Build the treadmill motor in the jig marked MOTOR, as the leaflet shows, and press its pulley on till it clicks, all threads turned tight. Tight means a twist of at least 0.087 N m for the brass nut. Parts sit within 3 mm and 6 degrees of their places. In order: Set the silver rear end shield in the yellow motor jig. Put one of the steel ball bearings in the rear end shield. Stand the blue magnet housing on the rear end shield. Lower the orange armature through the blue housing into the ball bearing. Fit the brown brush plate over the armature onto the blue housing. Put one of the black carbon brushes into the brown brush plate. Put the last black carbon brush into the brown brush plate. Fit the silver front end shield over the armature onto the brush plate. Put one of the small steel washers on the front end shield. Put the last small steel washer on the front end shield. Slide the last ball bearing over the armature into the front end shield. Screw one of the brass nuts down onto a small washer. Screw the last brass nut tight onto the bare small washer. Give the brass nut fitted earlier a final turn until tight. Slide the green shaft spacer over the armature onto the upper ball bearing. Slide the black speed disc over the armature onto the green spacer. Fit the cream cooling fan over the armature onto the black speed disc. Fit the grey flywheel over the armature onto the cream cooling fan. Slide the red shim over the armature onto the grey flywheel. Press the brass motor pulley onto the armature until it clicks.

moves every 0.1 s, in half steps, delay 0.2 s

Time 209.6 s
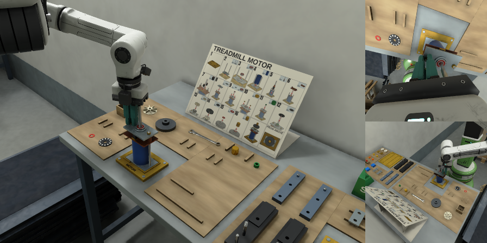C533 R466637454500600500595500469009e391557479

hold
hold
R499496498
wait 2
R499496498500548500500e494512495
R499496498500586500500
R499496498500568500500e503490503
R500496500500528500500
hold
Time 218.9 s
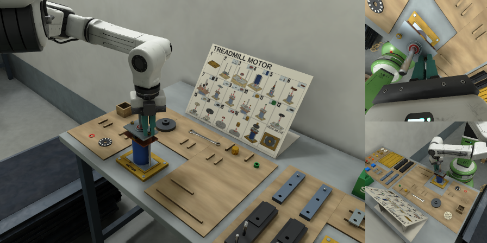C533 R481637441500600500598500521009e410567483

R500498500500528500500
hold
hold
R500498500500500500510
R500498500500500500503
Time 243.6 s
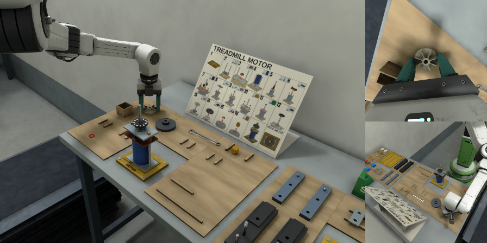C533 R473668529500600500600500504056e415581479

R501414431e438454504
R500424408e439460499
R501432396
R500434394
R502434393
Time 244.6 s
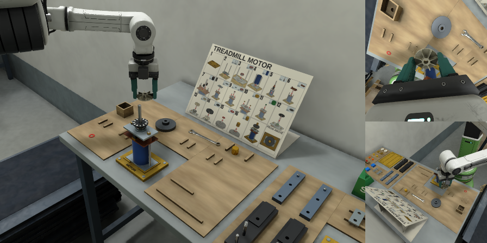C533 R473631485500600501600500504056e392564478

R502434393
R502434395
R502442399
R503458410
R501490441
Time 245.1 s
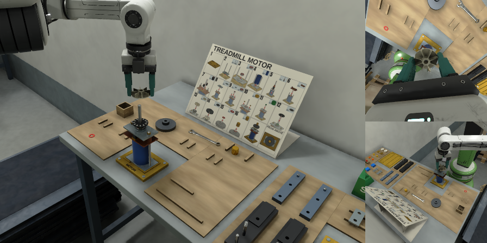C533 R474613458500600501600500504056e393557481

R500520473498500501497
R500522494
R501510498500500500497
hold
R500500500500500500497
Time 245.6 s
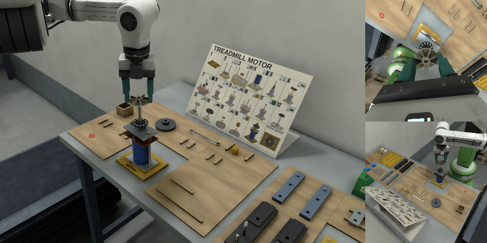C533 R474613448500600500600500504055e399558482

R500498500500500500497
R500498500
R500500500500500500497
hold
hold
R500498500
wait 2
R499512498
R499524498e498506499
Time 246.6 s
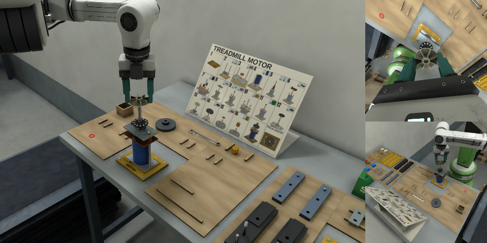C533 R474613448500600500600500504054e399558482

R499534498
R500540500
R500554500
R500560500
R500550500
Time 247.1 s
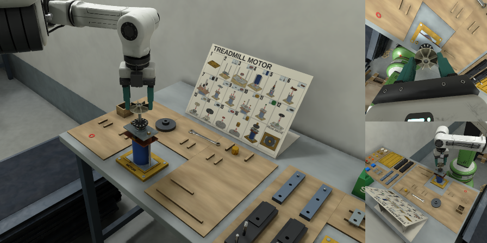C533 R474620448500600500600500505054e399561482

R500532500
R500514500
hold
hold
R499500498500500500511
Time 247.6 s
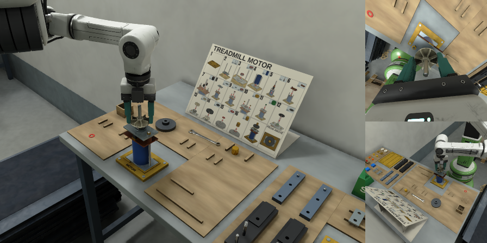C533 R474631448500600500600500504054e398567480

hold
hold
R500500500
hold
hold
hold
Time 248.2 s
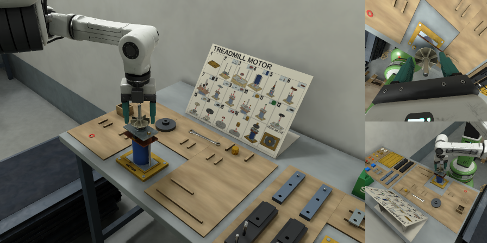C533 R474631448500600500600500504065e398568480

hold
R500480500
R502464506
R508462529
R519476557500500500497
R526508580
R529540592
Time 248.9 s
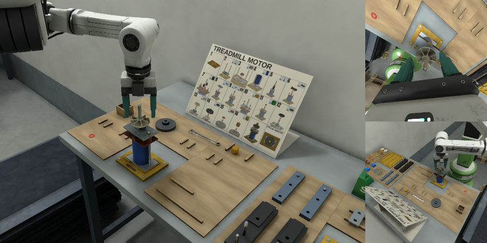C533 R474625450500600500600500504065e398564481

R529556598
R529558598
R529556598501500498497
R529556598
R531558597502500499497e541518505
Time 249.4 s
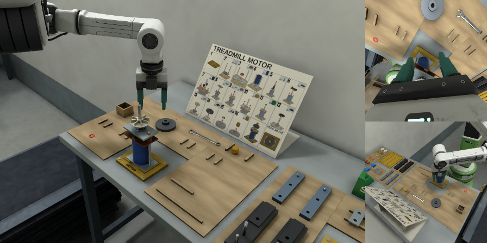C533 R482634474499600500600501504062e400566481

R530560593e547518505
R524568576502500499497e544526500
R516574556
R509564531502500499497
R505546511
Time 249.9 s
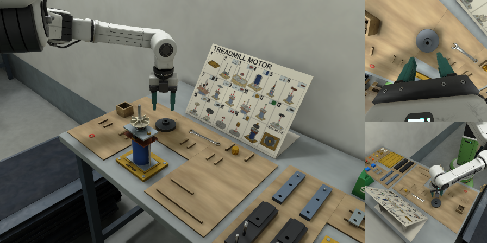C533 R489650498500600500600500505053e411572481

R502524501500500500497
hold
R500500500502500499497
hold
hold
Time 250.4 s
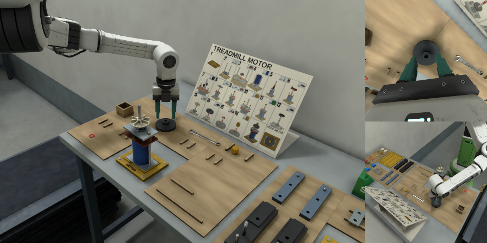C533 R490661502500600500600500505047e415578480

R499518498
R499534498
R501536498
R502524499500500500497
R500512500
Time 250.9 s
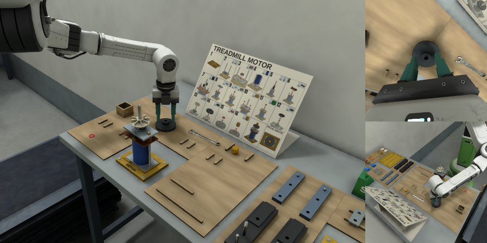C533 R490664502500600500600500505044e415580479

hold
hold
R499498498499500498460
R499498498499500498460
R500500500500500500500
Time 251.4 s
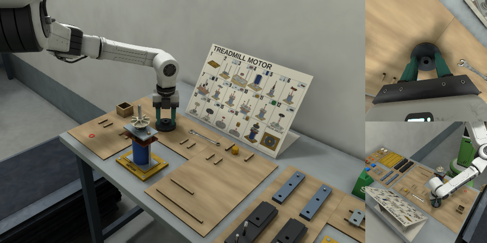C533 R490668502500600500600500505041e416581478

hold
hold
hold
R500480500
R499456498e491472511
R497424488
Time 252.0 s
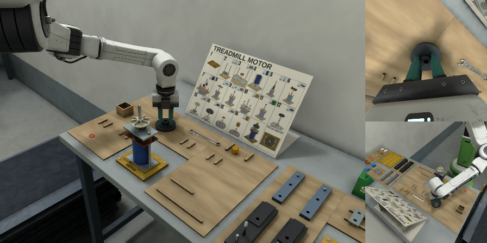C533 R490667502500600500600500505027e416581478

R492402473
R485398448
R479404429
R474408420e457458504
R474410418e464454504
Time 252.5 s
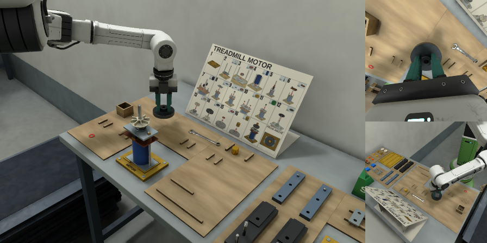C533 R488647494500600501600500505027e409572481

R473412416e468458503
R475410416e476460503
R475410416e482460503
R474410418e487458504
R474412418e495466504
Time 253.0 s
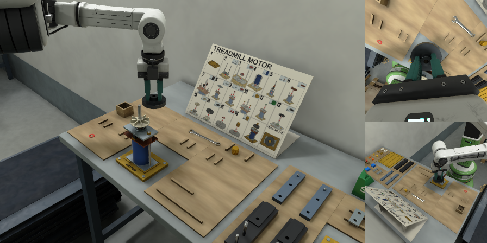C533 R481624472500600501600500505027e400562482

R476416417e499480504
R477442421e507486504
R480476431
R488508458
R497526482
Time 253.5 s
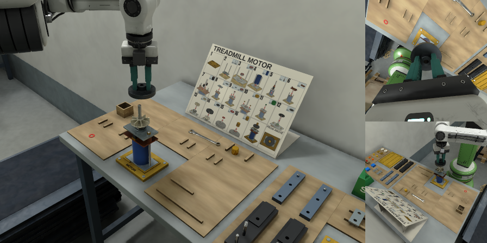C533 R475605452500600501600500505027e399554483

R499522496
hold
R500496500
hold
hold
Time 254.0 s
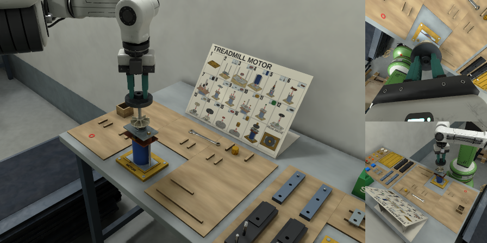C533 R474610448500600500600500505027e399557483

R500508500
R500520500
R500526500
R498530501
R500538500
R500546500
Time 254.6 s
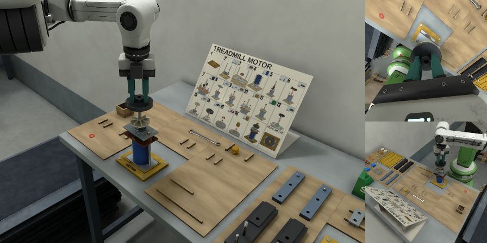C533 R474614448500600500600500505027e399559482

R500538500
R499524498
R499510498
hold
hold
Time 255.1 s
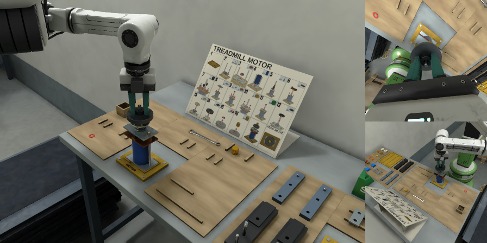C533 R474624448500600500600500505027e398566480

hold
R500498500500500500510
R500498500500500500508
hold
hold
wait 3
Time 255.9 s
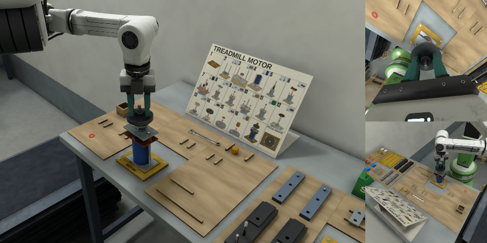C533 R474624448500600500600500505034e398566480

hold
R500478500
R498456501
R489434505
R477434515
R453482531
R430540546e399508455
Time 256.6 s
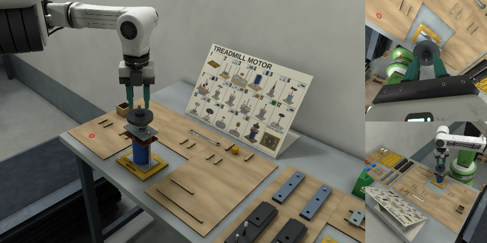C533 R473616449500600500600500505035e397561481

R418572553e388520439
R418578555e397520434
R420580553e409520433
R420580553
R420580553
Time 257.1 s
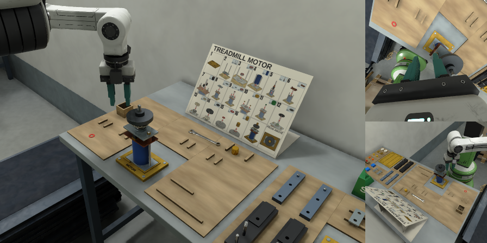C533 R456625460500600500600500505035e374562470

R420578553
R420578553
R423580550
R435584542
R451586533
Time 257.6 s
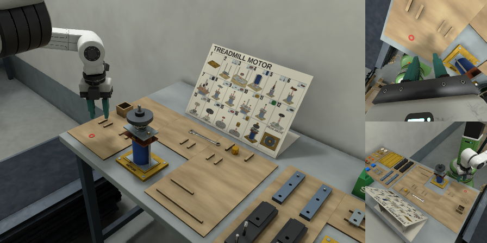C533 R437644473500600500600500505035e357567454

R472572519
R490552507
R498526501
hold
hold
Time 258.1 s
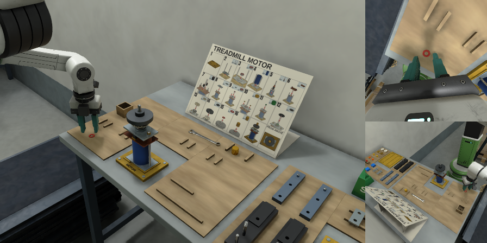C533 R424666481500600500600500505035e355574448

hold
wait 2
R502512501
R504524501
R504524499
R502516499
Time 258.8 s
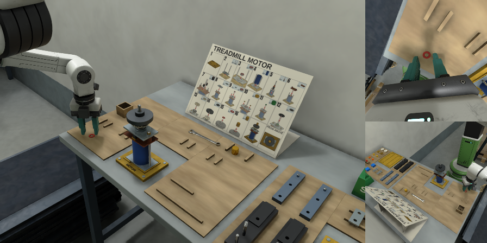C533 R424668481500600500600500505035e356575448

R500508500
hold
R500502500500500500495
hold
hold
R500502500500500500495
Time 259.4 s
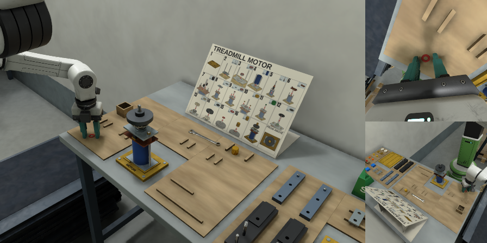C533 R424671481500600500600500505035e357577448

hold
R500502500500500500495
hold
R500502500500500500495
hold
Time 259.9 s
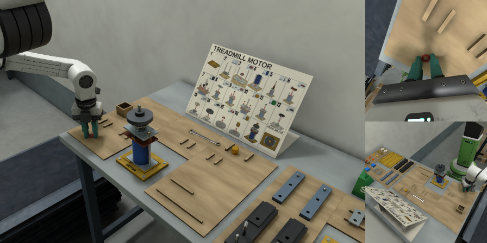C533 R424671482500600500600500505022e357577448

hold
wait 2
R499482498
R501458498
R512428492
R528410481
